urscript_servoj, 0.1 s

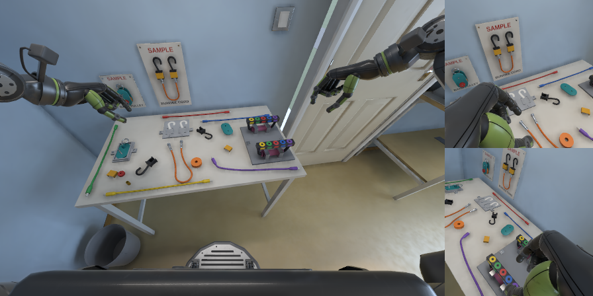R joints 86 63 -61 82 110 -83 -6, 500 -307 1122, -20 27 -94, 82 57 -1, 23, tips 15 21 124, 15 74 126, 6 43 74, -10 40 66, -22 39 59. L joints 90 82 -72 113 94 -59 48, 469 301 1108, 6 -51 -86, -100 -9 -1, 22, tips 15 -21 125, 15 -73 125, 7 -44 74, -10 -40 66, -21 -39 60. Torso joints 422. Base. Head 0 50. Camera 99 3 1386, 64 0 -77, 0 -100 0
servoj([1.5006, 1.1040, -1.0602, 1.4391, 1.9217, -1.4459, -0.1073]) # right
rq_move(194) # right
set_thumb([0.015, 0.021, 0.124]) # right
set_index([0.015, 0.074, 0.126]) # right
set_middle([0.006, 0.043, 0.074]) # right
set_ring([-0.010, 0.040, 0.066]) # right
set_little([-0.022, 0.039, 0.059]) # right
servoj([1.5678, 1.4340, -1.2643, 1.9719, 1.6401, -1.0286, 0.8323]) # left
rq_move(196) # left
set_thumb([0.015, -0.021, 0.125]) # left
set_index([0.015, -0.073, 0.125]) # left
set_middle([0.007, -0.044, 0.074]) # left
set_ring([-0.010, -0.040, 0.066]) # left
set_little([-0.021, -0.039, 0.060]) # left
set_torso([0.422])
set_base([0.000, 0.000, 0.0000])
set_head([0.0016, 0.8721])

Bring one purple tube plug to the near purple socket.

servoj([1.4992, 1.1053, -1.0598, 1.4350, 1.9237, -1.4465, -0.1120]) # right
rq_move(193) # right
set_middle([0.006, 0.043, 0.073]) # right
set_little([-0.021, 0.039, 0.059]) # right
servoj([1.5690, 1.4308, -1.2639, 1.9740, 1.6358, -1.0308, 0.8380]) # left
rq_move(195) # left
set_index([0.014, -0.073, 0.125]) # left
set_middle([0.006, -0.044, 0.074]) # left
set_little([-0.021, -0.039, 0.059]) # left
set_base([-0.003, 0.036, -0.0127])
